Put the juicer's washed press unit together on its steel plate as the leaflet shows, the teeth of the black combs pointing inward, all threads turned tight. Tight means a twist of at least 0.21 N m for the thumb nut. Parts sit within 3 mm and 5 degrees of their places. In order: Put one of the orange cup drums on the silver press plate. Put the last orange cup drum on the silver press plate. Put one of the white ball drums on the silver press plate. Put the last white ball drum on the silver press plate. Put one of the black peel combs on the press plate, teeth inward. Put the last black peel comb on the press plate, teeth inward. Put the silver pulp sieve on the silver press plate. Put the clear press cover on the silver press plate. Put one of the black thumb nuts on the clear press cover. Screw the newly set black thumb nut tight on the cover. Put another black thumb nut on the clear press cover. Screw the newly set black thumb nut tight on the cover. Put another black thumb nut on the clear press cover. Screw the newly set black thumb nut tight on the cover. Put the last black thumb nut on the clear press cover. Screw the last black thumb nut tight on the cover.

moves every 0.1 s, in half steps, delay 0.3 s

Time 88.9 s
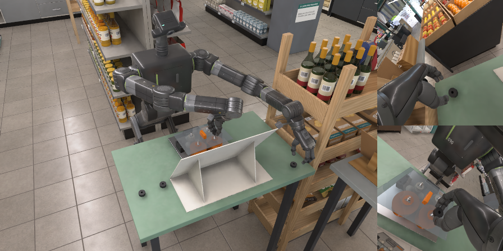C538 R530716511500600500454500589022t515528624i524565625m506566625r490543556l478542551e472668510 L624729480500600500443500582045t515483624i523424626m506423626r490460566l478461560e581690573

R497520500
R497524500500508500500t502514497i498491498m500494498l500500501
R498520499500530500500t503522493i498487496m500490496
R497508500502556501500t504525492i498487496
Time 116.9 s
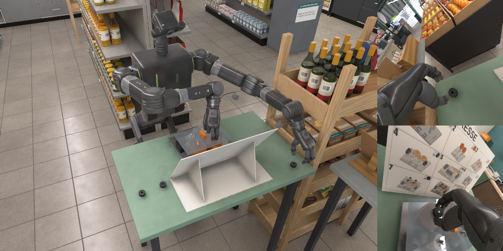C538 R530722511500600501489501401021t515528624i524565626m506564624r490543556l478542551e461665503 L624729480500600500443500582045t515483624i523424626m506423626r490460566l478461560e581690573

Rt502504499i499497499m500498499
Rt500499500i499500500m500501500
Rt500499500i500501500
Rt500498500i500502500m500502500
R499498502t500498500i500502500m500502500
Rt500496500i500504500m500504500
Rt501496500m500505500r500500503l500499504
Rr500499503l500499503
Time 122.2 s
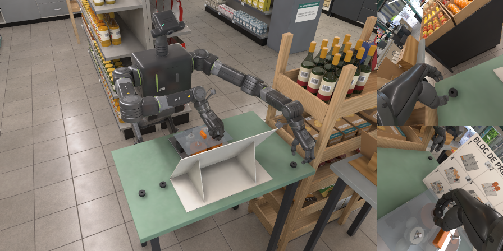C538 R530722511500600501559500419021t515529624i524564625m506566625r490540560l479539555e445667494 L624729480500600500443500582045t515483624i523424626m506423626r490460566l478461560e581690573

R496498502499574502500t503514496i499493498m500493497l500501498
R496498502499542502500t503513496i499494498r499501498
R496498502500516500500t503508498i499496499m500495498l500501499
Rr499501499
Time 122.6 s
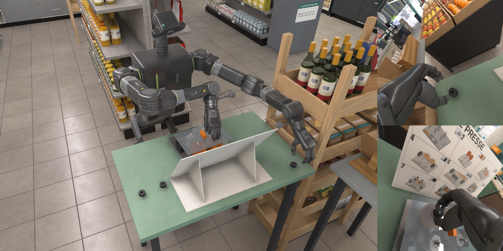C538 R530722511500600500495500400021t514529624i524564625m506566625r490541557l479541552e460665502 L624729480500600500443500582045t515483624i523424626m506423626r490460566l478461560e581690573

Rt502511497i499494498m500494498r500502499
Rt502514496i498493498m500493498
R497498500500494500500t501507498i499496499m500496499r500501500
R497496500500484500500t500499500i500500501m499500500r500499500
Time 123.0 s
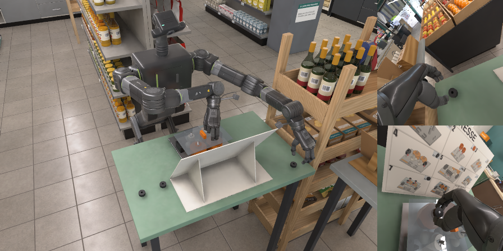C538 R530722511500600500488500401022t515528624i524565625m506566625r490542556l478541551e462665503 L624729480500600500443500582045t515483624i523424626m506423626r490460566l478461560e581690573

R496496502500470500500i500501500m500501500
R496498502500456500500t500498500i500502500m500502500
R497498500500436500500t500498500i500502499m500502500e452490474
R496498499500412500500t500497500i500502500m500503500
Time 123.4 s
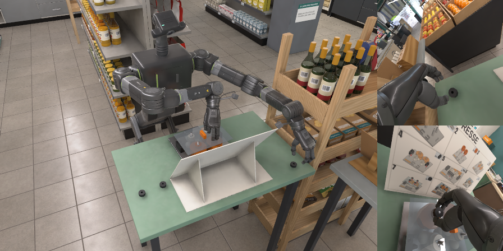C538 R530722511500600500499500400024t516527624i524566626m505567625r490542556l478542551e460665501 L624729480500600500443500582045t515483624i523424626m506423626r490460566l478461560e581690573

R496496499501396498500t500497500i500503500e414500462
R496496499501392498500i500503500r500499502l500499501
R496496499501392498500t500504501i500495500m501495500r500498510l501498509e413510470
R497498500501394498500i500495500m501495500
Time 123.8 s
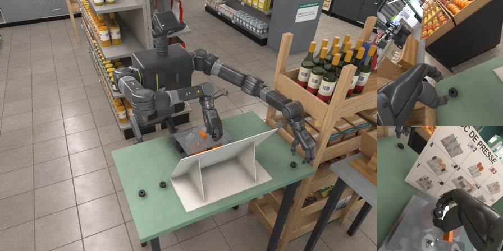C538 R530722511499600500553501415030t515525624i524569625m505570625r490542556l478542551e447664495 L624729480500600500443500582045t515483624i523424626m506423626r490460566l478461560e581690573

R497496500500402497500i500495500m501495500e445508487
R499496502500418497500t500502499i499498499m500499499
R499496502501454498500t500507497i499495498m500498498r500501499l500500499
R498498503501506498500t500513496i499492498m500495498r500500497l500500497
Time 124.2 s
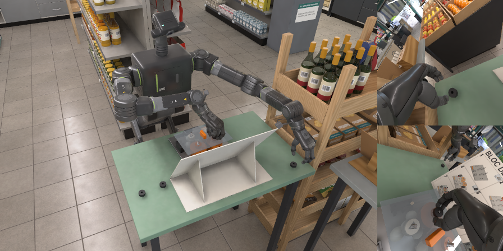C538 R529722511499600500593501464024t516527625i524567626m506566625r490540565l479539559e435665491 L624729480500600500443500582045t515483624i523424626m506423626r490460566l478461560e581690573

R498496503501554498500t501516495i499490497m500493497e519496504
R498496503500588500500t502523492i498487496m499490496r500500497l501500497e538512506
R499496502500604500500t504522493r500500497
R499496502500614500500t506522493i498487496m499489496l501501498
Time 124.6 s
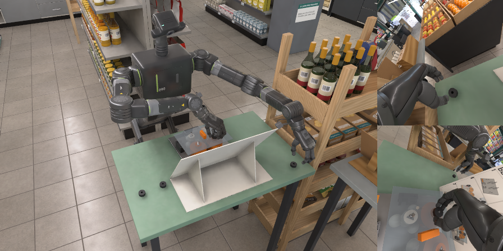C538 R529722511500600500597500475021t514529624i524566625m507566625r490540563l479539557e431666490 L624729480500600500443500582045t515483624i523424626m506423626r490460566l478461560e581690573

R499496502498616499500t506521493r500500497l500500498
R499496502498620499500t507520494i498488497m500491497l500500498e604486544
R499496502499610502500t507518494i498490497m500492497r500501497l500500498e594486547
R499496502499590502500t509516496i498491498l500501498e577486544
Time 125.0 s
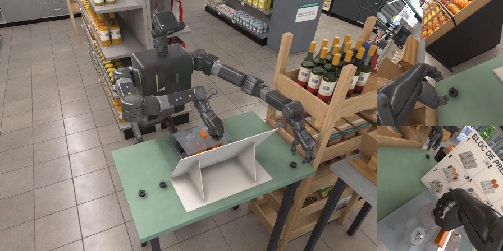C538 R530722511500600501554501416020t512530624i524565625m506565624r490540560l479540555e446667494 L624729480500600500443500582045t515483624i523424626m506423626r490460566l478461560e581690573

R497496500499566502500t510514496i498493498m500493498r500501498l500501498
R497496500500534500500t512512497
R497496500500514500500t513512497i498495498m500493498r499501499l500501499
Rt512510498m499494498l500501499
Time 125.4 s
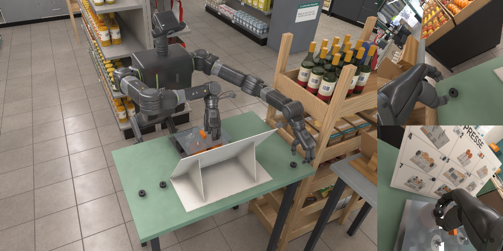C538 R530722511500600500494500400020t509530623i524564625m506566625r490541557l479541552e461665502 L624729480500600500443500582045t515483624i523424626m506423626r490460566l478461560e581690573

Rt512510498i498495499r500501499
Rt510508498i499496499m499495498
Rt504504499i500498499m500498499
Rt500499500i500500499m501500500r500500501
Ri500501500m501501500
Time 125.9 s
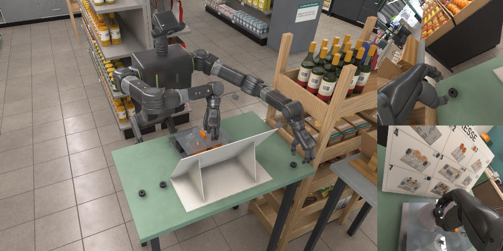C538 R530722511500600500489500401021t509529624i524565625m506566625r490542556l478542551e462665503 L624729480500600500443500582045t515483624i523424626m506423626r490460566l478461560e581690573

Rt501499500i500502500m500502500
Rt501498500i500503500m500503500
Rt501496500i500504500m500505500
Rt501496500m500503500
Rt502497500r500499502l500499501
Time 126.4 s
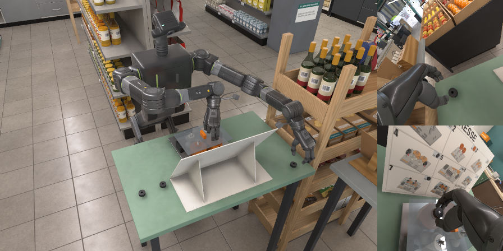C538 R530722511500600500488500401025t508527624i524567625m506568625r490542557l478542551e462665503 L624729480500600500443500582045t515483624i523424626m506423626r490460566l478461560e581690573

Rt504498500r500497503l501498505
R496498502500498500500i499501500r500499506l500499504
R496498502500484500500t503500500l500499503
R497498500500464500500t502500500r500500503l501498503e475488487
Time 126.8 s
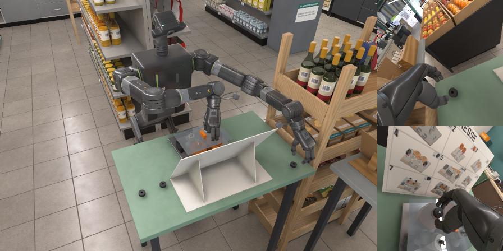C538 R530722511500600500488500401032t510523624i524570625m506571625r490541558l478541552e462665503 L624729480500600500443500582045t515483624i523424626m506423626r490460566l478461560e581690573

R496498499500442500500t502500500r500500502l501498503
R496496499500424500500t501500500m500499500r500500503l501500504
R494496501500426500500t501506500i500494500m500495500
R496496502500438497500t500509500i500491500e448496476
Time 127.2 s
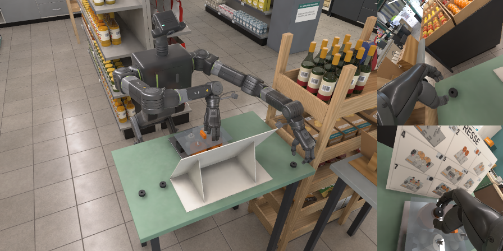C538 R530722511500600500505500400033t514522624i523571625m506571625r490540563l479539557e457663500 L624729480500600500443500582045t515483624i523424626m506423626r490460566l478461560e581690573

R499498502500464497500t500508501i500496500m500495500
R499498502t500499501i500502500m500495500
R499498502500502500500t501506498i499496499m500496499r500500499l500500499
R497498500500514500500t502516494i499491497m500492496r500500497l500500497
